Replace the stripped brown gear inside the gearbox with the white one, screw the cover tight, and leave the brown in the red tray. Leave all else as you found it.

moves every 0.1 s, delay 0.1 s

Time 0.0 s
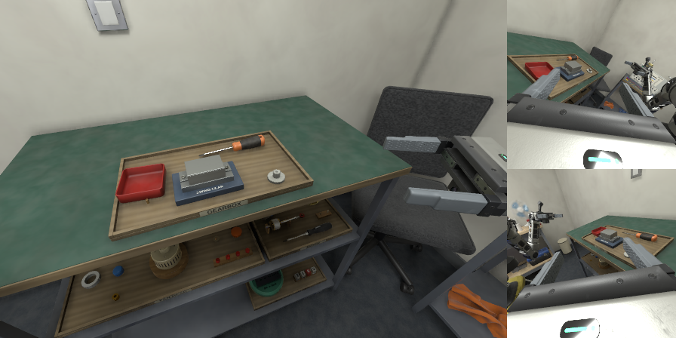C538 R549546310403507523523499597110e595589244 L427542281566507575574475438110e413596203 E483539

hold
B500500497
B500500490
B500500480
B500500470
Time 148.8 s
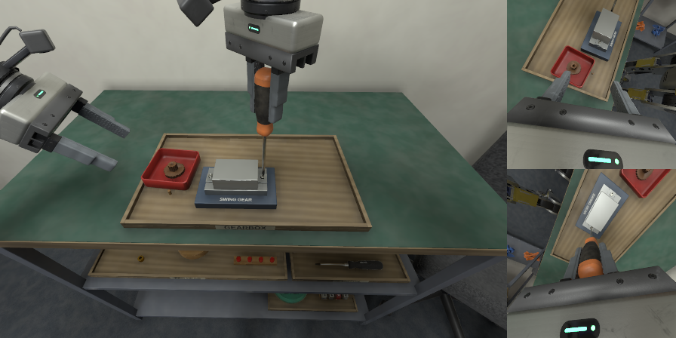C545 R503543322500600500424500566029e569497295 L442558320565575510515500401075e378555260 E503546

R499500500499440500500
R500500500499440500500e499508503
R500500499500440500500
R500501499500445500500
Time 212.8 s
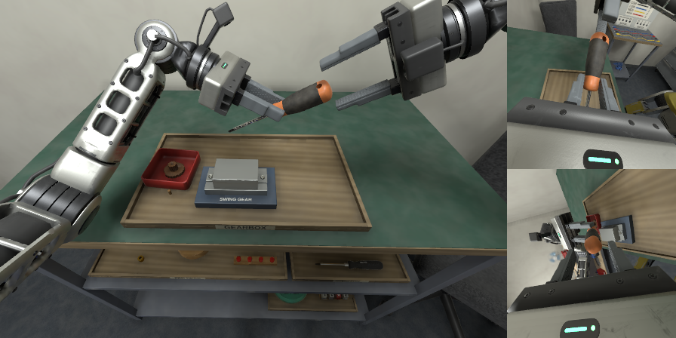C545 R529534328417554516553584490060e618522266 L512549334589541482480501402027e426566295 E503546

R524484496 L516536530502492523500
R514491498 L516543532502491525500
R506496499 L515544531503490524500
L511543525503492519500
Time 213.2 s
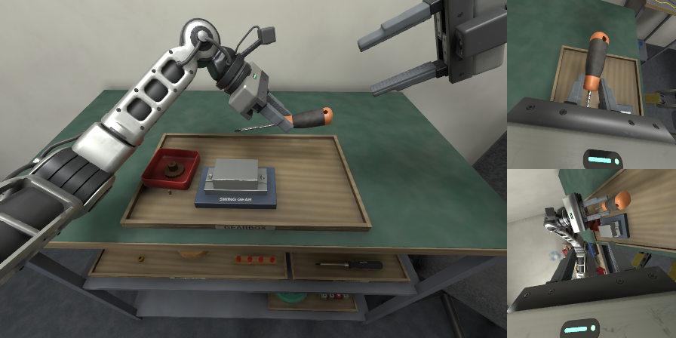C545 R538528327417554516553584490060e621521261 L518565346573568493491499400027e432558301 E503546

L506541515502495512500
L502536506
L500528502
L500520500500500500500
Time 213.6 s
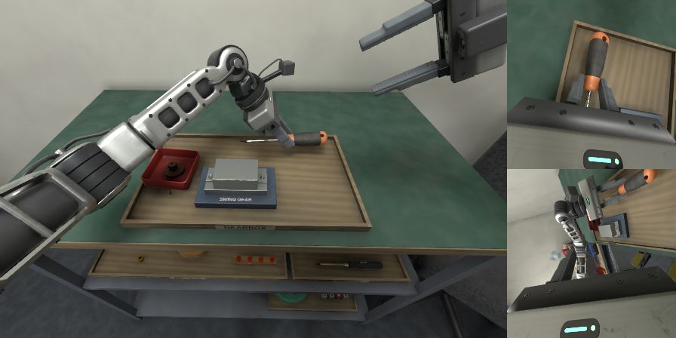C545 R538528327417554516553584490060e621521261 L521582351562579499498500400027e438558302 E503546

L500513500
L500507500
hold
hold
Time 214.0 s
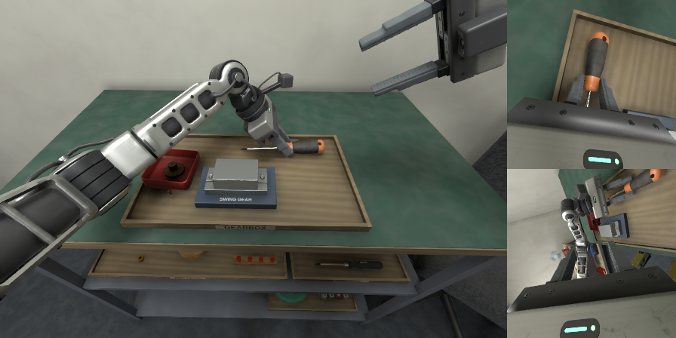C545 R538528327417554516553584490060e621521261 L521586351562579499498500400027e438560301 E503546

hold
L500501500500500500533
hold
hold
hold
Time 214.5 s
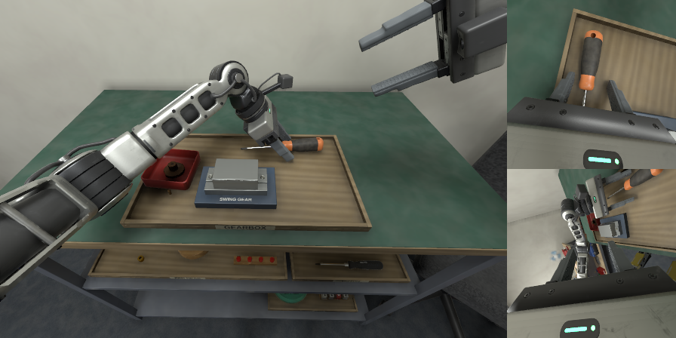C545 R538528327417554516553584490060e621521261 L521586351562579499498500400060e438560301 E503546

L497493500
L490482500e495496501
L481470500
L473462499
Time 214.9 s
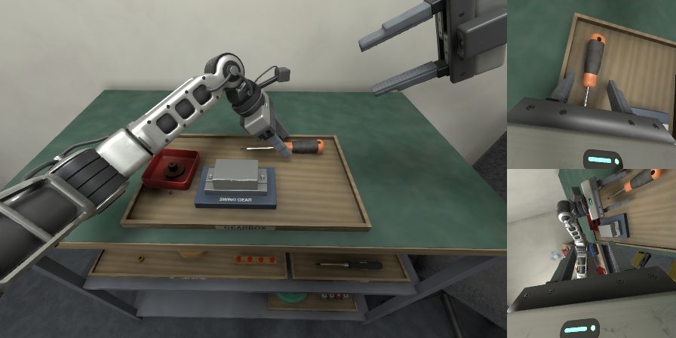C545 R538528327417554516553584490060e621522261 L518581351562579499498500400060e437559301 E503546

L466461495500499500500
L460467488500498500500
L455476482499497499500
R500500500 L451483479499497499500
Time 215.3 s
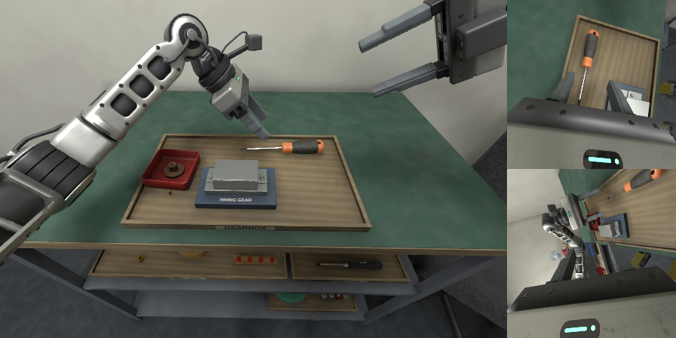C545 R538528327417554516553584490060e621522260 L500565347562578501501500400060e421555300 E503546

L449487477500497499500
L448488476500497499500e457506475
L448488475499497499500
L448488475499496499500
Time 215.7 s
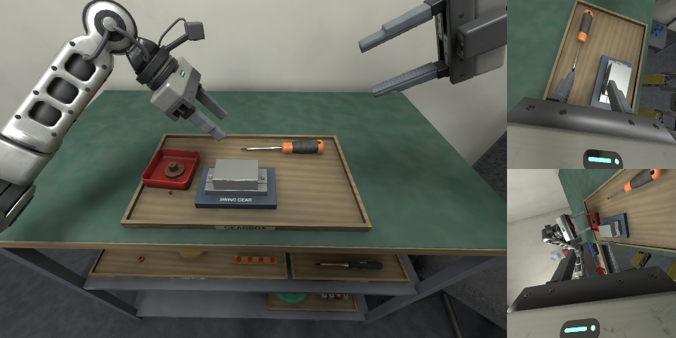C545 R538528327417554516553584490060e621522260 L478559337563577504506500400060e403557290 E503546

L448488476500496499500
L448488476500497499500
L449488477499497498500
L451488477499497498500
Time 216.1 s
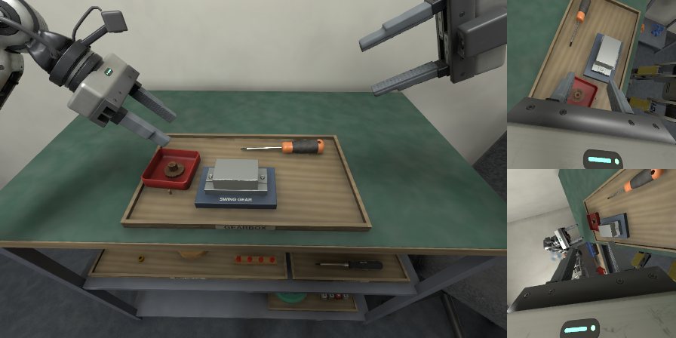C545 R538528327417554516553584490060e621522261 L459555328564576508511501401060e390555279 E503546

L459490481500498499500
L470493486500498500500
L482496492
L491498497
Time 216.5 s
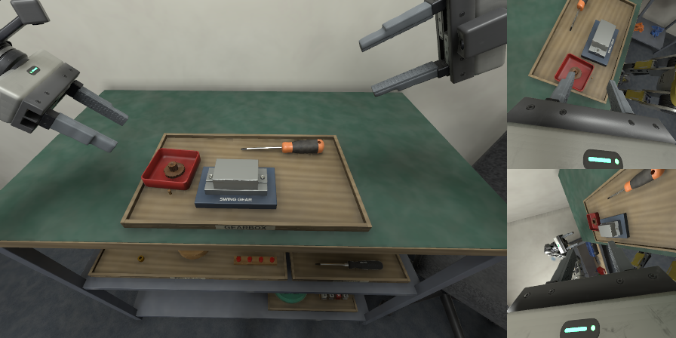C545 R538528327417554516553584490060e621522261 L443551321564576510515501401060e378549264 E503546

L497500499
hold
hold
hold
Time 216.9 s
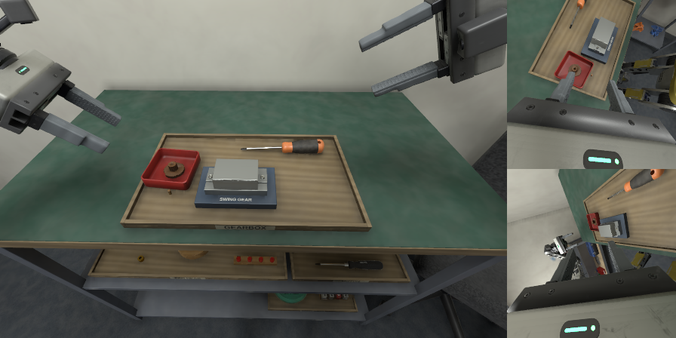C545 R538528327417554516553584490060e621522261 L442551320565576510515500401060e377548261 E503546

hold
hold
hold
hold
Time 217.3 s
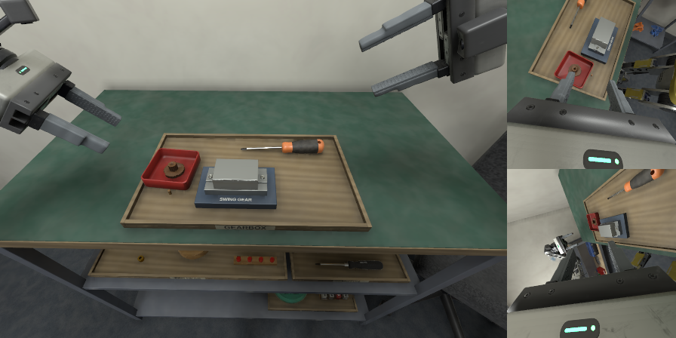C545 R538528327417554516553584490060e621522261 L442551320565576510515500401060e377548262 E503546

hold
hold
hold
hold
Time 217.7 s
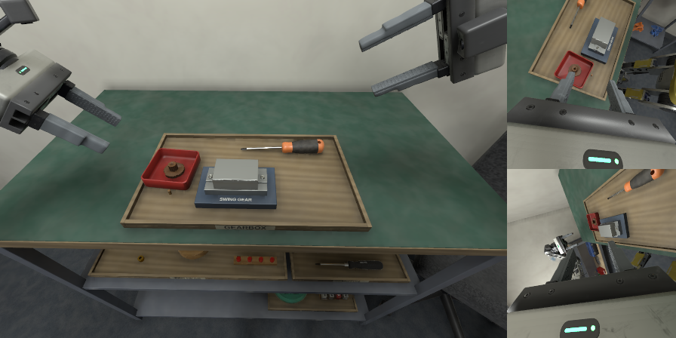C545 R538528327417554516553584490060e621522261 L442551320565576510515500401060e377548262 E503546

done
